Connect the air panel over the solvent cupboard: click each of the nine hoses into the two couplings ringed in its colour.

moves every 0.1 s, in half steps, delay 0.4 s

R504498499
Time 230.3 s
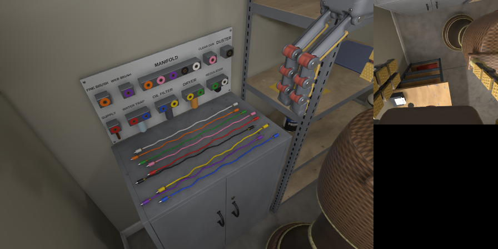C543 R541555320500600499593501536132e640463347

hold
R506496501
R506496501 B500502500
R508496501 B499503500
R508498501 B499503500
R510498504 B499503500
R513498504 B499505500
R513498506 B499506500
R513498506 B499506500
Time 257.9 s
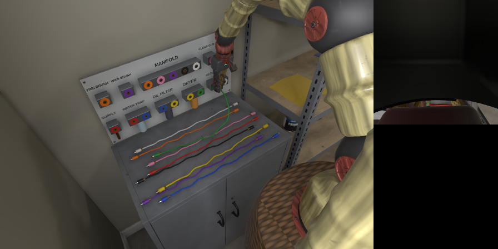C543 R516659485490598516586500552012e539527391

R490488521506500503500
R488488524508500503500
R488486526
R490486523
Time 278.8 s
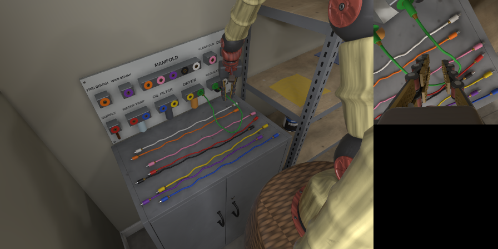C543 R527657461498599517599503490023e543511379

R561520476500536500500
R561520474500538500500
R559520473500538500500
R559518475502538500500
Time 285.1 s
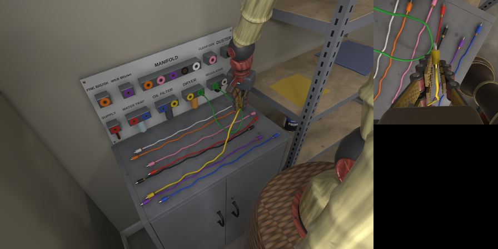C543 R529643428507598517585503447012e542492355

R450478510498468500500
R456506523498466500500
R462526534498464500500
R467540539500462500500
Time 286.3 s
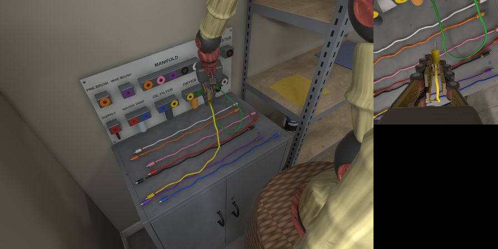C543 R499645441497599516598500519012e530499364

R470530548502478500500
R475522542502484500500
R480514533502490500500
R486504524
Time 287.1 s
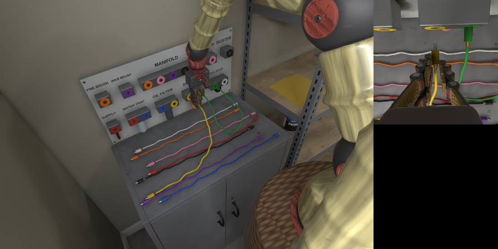C543 R487659459492599515587499550012e524516378

hold
hold
hold
R504498501
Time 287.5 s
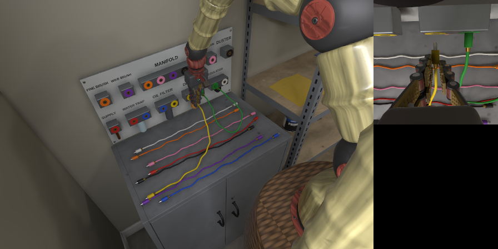C543 R487659460492598515587499550012e523518379

R506498501
R506496499
hold
hold
hold
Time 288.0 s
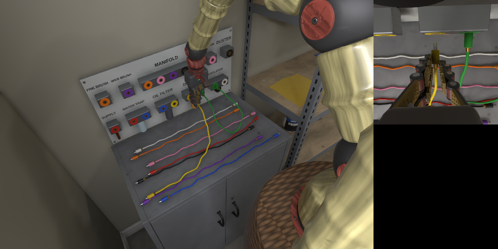C543 R487660460492598515587499550012e523518379

R500496502500498502500
R495496507
R494496513502498502500
R491496517
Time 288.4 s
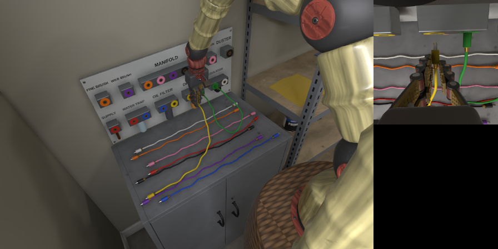C543 R487660460492598515587499550012e523518379

R493496517
R494496513
R496496510
R496496512
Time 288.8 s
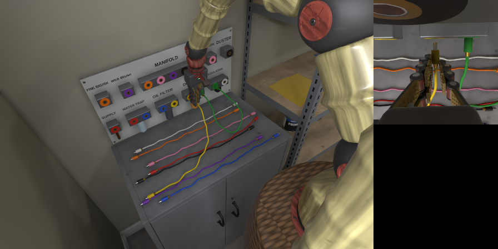C543 R485660463490598516586500551012e523519380

hold
hold
hold
R499496504500500500500
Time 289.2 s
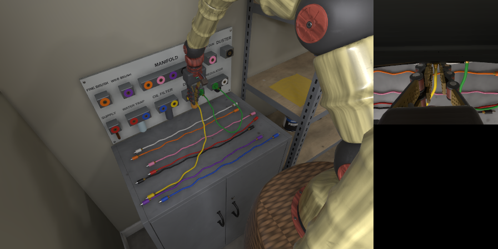C543 R484660465491598515586500551012e522521382

R499494506498498500500
R496492512502498500500
R491490519504500503500
R488488526506500503500
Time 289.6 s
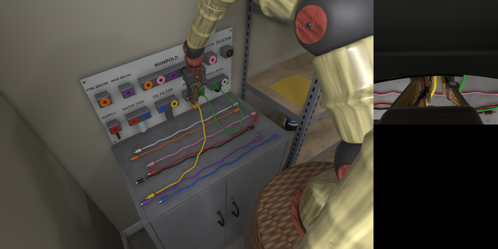C543 R484660465491598515586500551012e522522382

R484486534507500505500
R482486537
R484486536509500506500
R482486536
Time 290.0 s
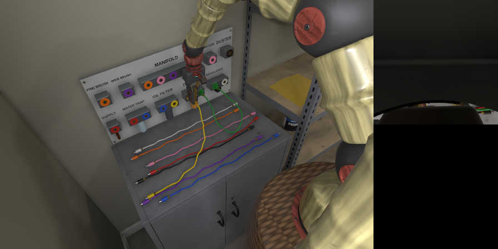C543 R484659466492599513586500551012e521523383

R484486534
R490490523510500504500
R496494510506500501500
R500496502504500501500
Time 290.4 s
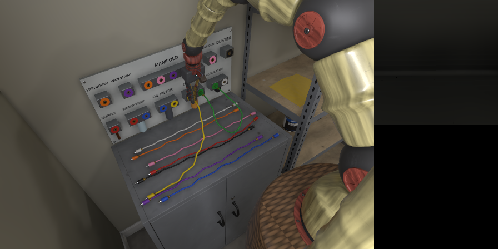C543 R483659467491599513586501551012e521525384

R503498494502500500500
R505498495
hold
hold
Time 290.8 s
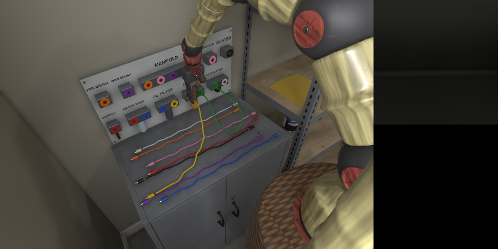C543 R483659467492599513586500551012e521524384

R503496496500500500511
R502496498
hold
hold
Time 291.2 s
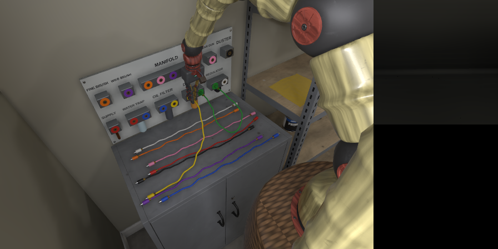C543 R483659467492599514586500551012e521522383

R502496498
hold
R503490496
R505484495
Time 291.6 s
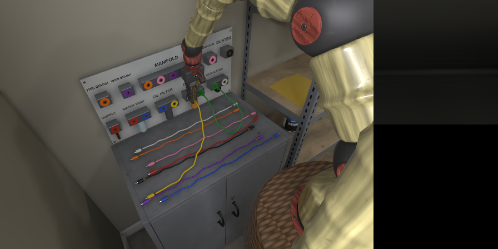C543 R483659467492599514586500551015e521522383

R508470489
R511462484500498500500
R509468483500494500500
R503484482500490500500
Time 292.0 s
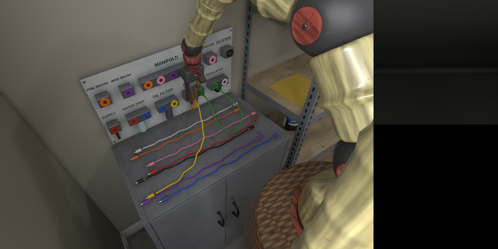C543 R483658466492599514586500551024e522521382

R498494475498484500500
R495494467498476500500
R497496455498470500500
R497500447496466499500
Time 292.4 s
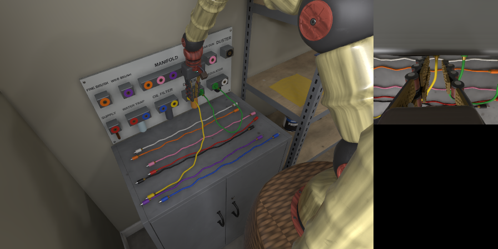C543 R484653463491599514584500555023e523516379

R495502444496462497500
R495508446498462498500
R495512446498462498500
R497514447496462499500
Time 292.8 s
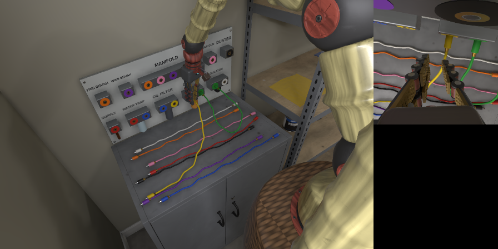C543 R483653455489599510571500571024e523513376

R494512448498464500500
R494512448498464498500
R497514447498462498500
R496512449498462498500
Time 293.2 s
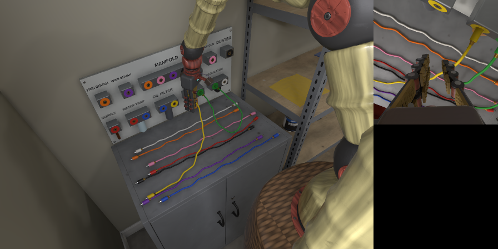C543 R481655445489599507551500586023e522512373

R497512447498464498500
R495512446498464498500
R494512448498462498500
R496512449498462498500
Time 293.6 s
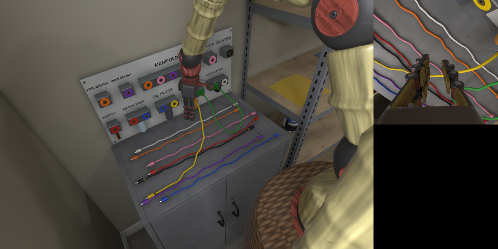C543 R479659433490599502523500597023e520511370

R496514449500464498500
R496514449500464498500
R495512446500462498500
R497512447500462498500
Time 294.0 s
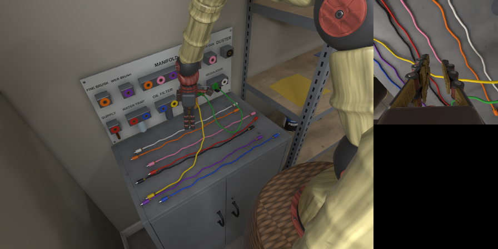C543 R477662422492600499496500600023e517510367

R496512449500464498500
R496512451500464498500
R496514449500462498500
R495514446500462498500
